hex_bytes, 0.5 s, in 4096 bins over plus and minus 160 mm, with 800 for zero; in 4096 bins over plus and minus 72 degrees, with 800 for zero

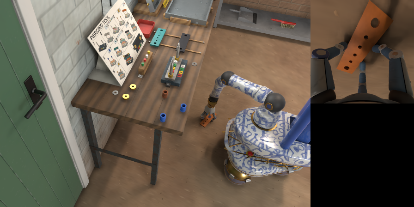R 519 1731 1372, -1 100 0, -77 -1 64, 63, tips 0 -48 147, 29 19 147, -30 18 146. Base. Camera 1745, 4 75 66, 100 -5 0

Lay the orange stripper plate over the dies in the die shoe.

7FC7FE80A800800800BD08008597F67A67C97D88587D27DC800800800
